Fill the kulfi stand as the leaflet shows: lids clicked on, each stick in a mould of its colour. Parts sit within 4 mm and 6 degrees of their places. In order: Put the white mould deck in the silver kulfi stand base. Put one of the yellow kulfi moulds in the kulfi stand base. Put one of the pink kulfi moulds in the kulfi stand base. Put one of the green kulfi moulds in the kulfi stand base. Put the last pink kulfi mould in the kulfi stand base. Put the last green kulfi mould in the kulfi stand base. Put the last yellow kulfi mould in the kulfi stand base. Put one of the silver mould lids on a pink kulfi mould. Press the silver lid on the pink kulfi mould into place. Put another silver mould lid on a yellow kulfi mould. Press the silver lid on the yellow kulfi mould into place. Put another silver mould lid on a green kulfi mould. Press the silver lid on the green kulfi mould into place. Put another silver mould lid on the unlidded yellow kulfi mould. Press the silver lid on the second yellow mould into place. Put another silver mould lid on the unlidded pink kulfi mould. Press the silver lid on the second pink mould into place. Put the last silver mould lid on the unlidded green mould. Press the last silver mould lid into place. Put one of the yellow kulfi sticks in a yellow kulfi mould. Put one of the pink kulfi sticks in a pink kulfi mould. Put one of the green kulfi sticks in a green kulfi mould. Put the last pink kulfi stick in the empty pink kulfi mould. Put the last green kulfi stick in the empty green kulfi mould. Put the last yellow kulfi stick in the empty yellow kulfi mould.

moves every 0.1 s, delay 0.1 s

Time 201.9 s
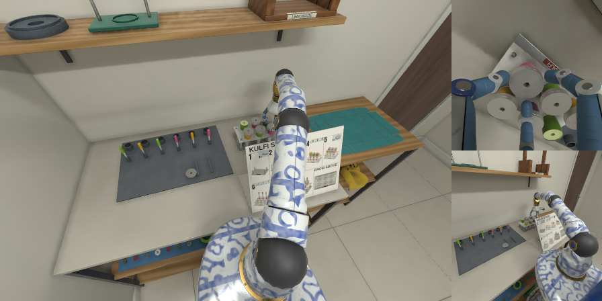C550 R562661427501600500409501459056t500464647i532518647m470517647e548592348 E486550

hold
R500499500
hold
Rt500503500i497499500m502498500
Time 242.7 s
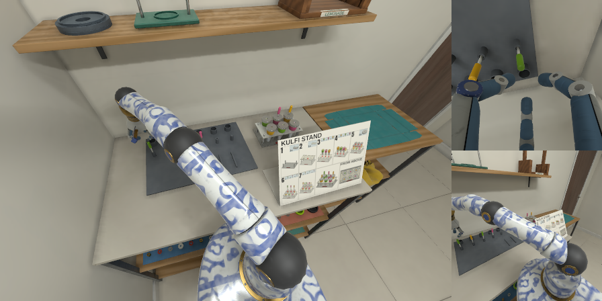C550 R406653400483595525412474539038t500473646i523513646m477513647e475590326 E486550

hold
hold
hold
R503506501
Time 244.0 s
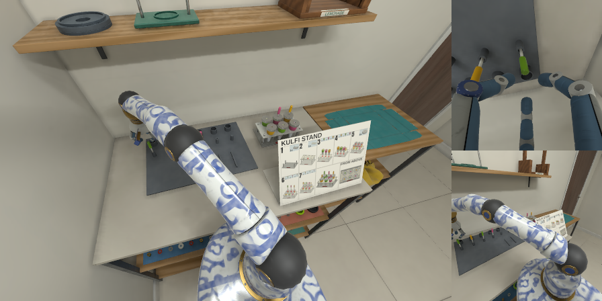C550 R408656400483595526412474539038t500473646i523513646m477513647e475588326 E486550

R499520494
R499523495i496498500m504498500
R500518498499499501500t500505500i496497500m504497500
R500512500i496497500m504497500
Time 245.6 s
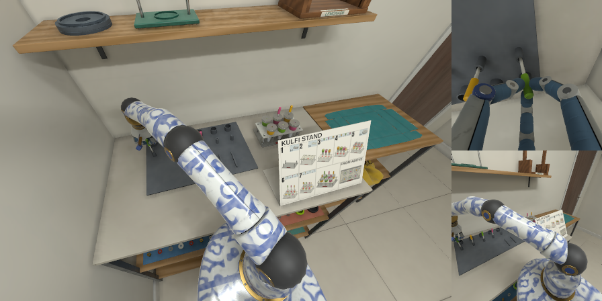C550 R407660398482595525412473539008t500488646i511506646m489506646e475588326 E486550

R519452506500504500500m510495494
R531459509500503500500
R542468512499503500500
R548477514499504499500
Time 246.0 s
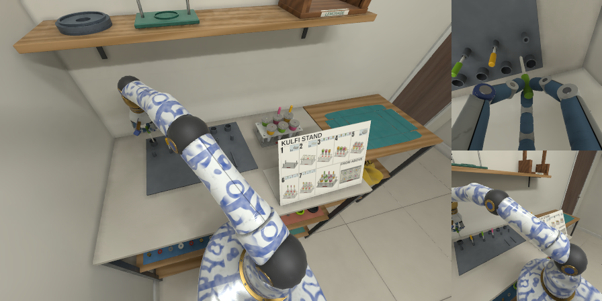C550 R415641401483595526414473542008t500488646i511506646m490506646e480577325 E486550

R551485515500504499500
R551490515500504500500
R553494516500504500500
R553498516500504499500
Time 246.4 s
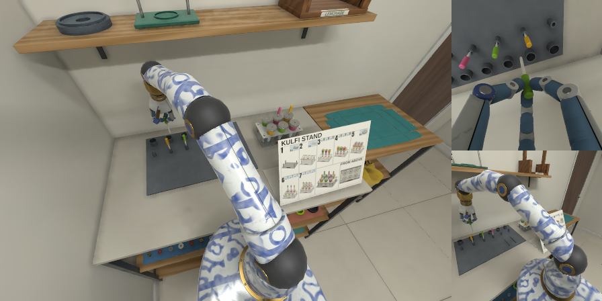C550 R437633407485595527416473547008t500488646i511506646m490506646e493566324 E486550

R553500516499504499500
R553500516499504500500
R553501516500503500500
R553501516500503500500
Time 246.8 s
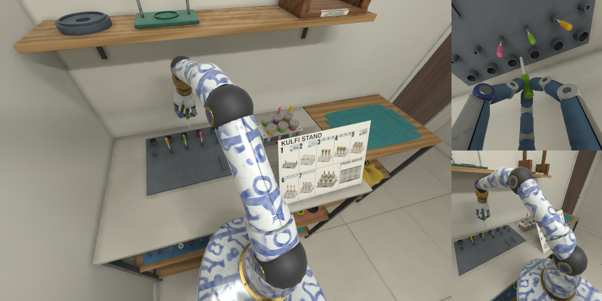C550 R460633414486595527419474552008t500488646i511506646m490506646e504560325 E486550

R553501515500504499500
R553500516500504499500
R552500516500504500500
R553501516500504500500
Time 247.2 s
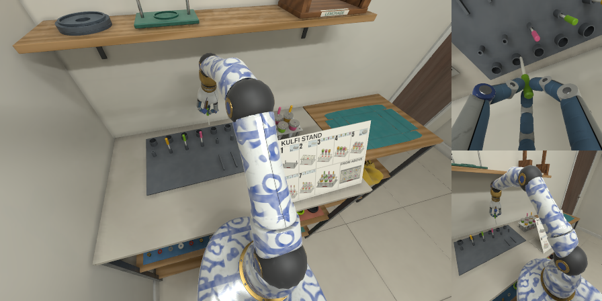C550 R483633421488595528422474556008t500488646i511506646m490506646e514559327 E486550

R553501516500504500500
R552501515500504500500
R554501515500504499500
R553501516501504499500
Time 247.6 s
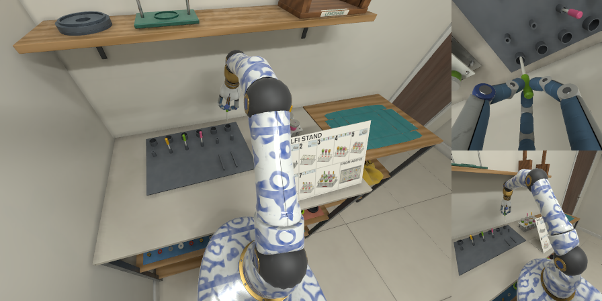C550 R506634428489595528425474561008t500488646i511506646m490506646e523560331 E486550

R553501516501504500500
R553501516500504500500
R553501516500503500500i490494494m509495495
R552501516501503500500
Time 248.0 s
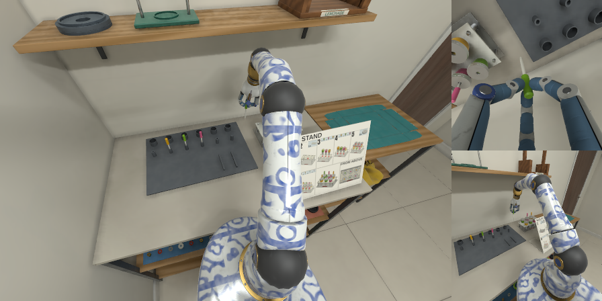C550 R529634435491595529429474565008t500488646i511506646m490506646e533566336 E486550

R550500515501504500500
R546500514
R535501512500502499500
R525501509
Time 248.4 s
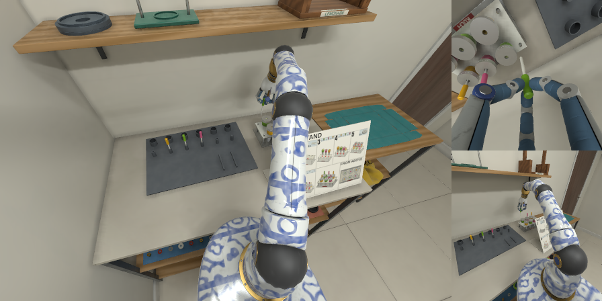C550 R550635441492595530432473568008t500488646i511506646m490506646e542577342 E486550

R513500504
hold
hold
hold
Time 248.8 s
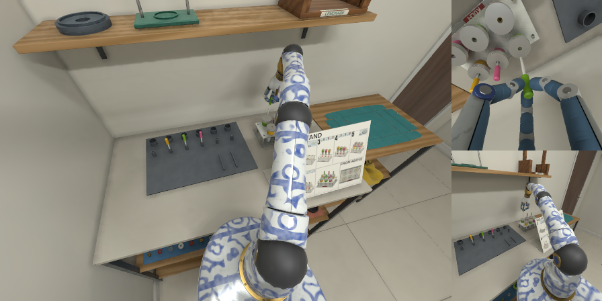C550 R558635443493595530432474569008t500488646i511506646m490506646e546585345 E486550

hold
R500500500
R500504499499500501500
R499512498497500501500
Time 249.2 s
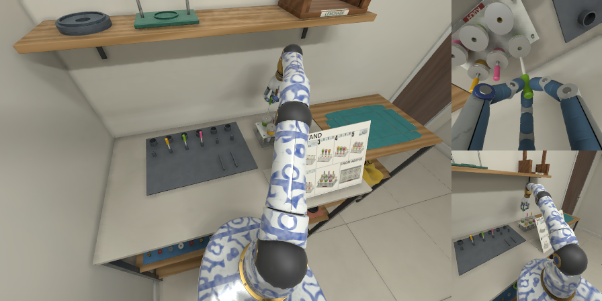C550 R558635443493595530432474569008t500488646i511506646m490506646e546584345 E486550

R499516499496500501500
R499516500
R500516501498500501500
R501517501
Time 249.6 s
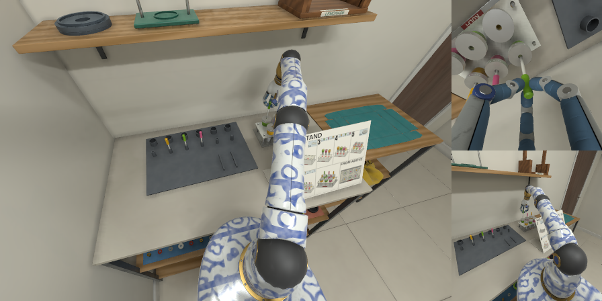C550 R557642443492596526433476570008t500488646i511506646m490506646e546589347 E486550

R501520502499500500500
R500519501499500500500t500508496m508494496
R500516501499500500500
R500513501
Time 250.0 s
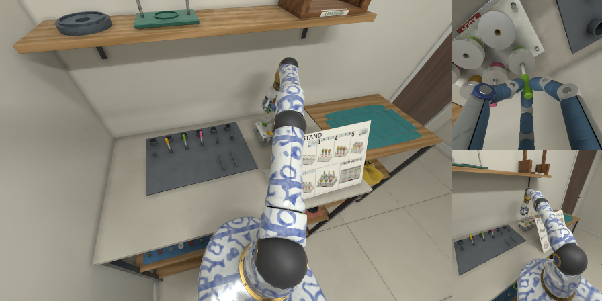C550 R557650443491597524433477570008t500488646i511506646m489506646e546594349 E486550

R500508500
R500504500
R500502500
R500501500499500500500
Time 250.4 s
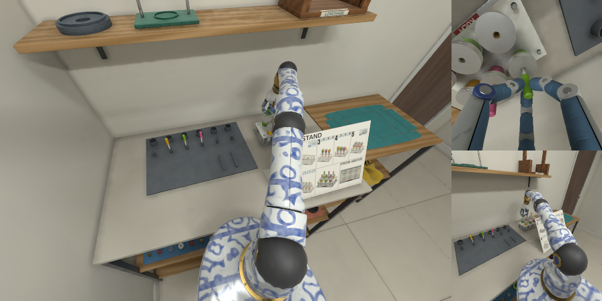C550 R557653444491597523433477570008t500488646i511506646m489506646e546596349 E486550

hold
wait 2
Rt500504498i495497498m505497498
R500500500t500501500i499500500m501500500
Rt500499500i501500500m499500500
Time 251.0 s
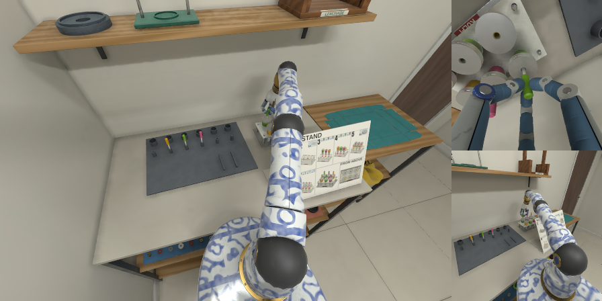C550 R557653443491597522433478571008t500488646i511506646m489506646e546598350 E486550

Rt500498500i501501500m499501500
Rt500498499i502501499m498501499
Rt500497500i502501500m498501500
R500499500t500494500i505503500m495503500
hold
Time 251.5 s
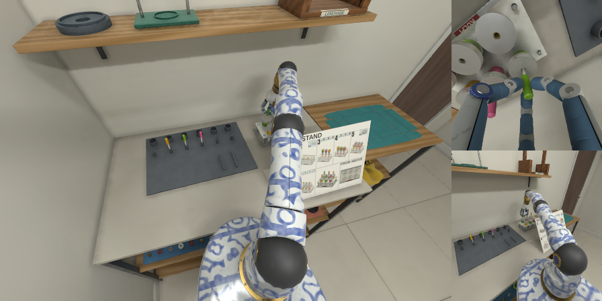C550 R557653443491597522433478571014t500485646i513508646m487507646e546598350 E486550

hold
R500486500t500498501m498502500
R497475499t500493501i506503501m494504500
R483477495501498500500t500493500i506503500m494504500
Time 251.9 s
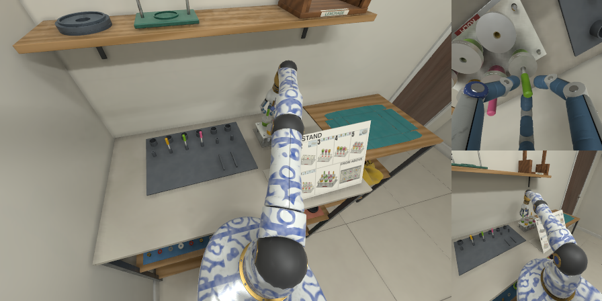C550 R557651443491597523433478571024t500480646i517510646m483510647e546599350 E486550

R468484490501497500500i505503500
R458493484501497500500
R452503484501497500500t500499500
R450507483501497500500
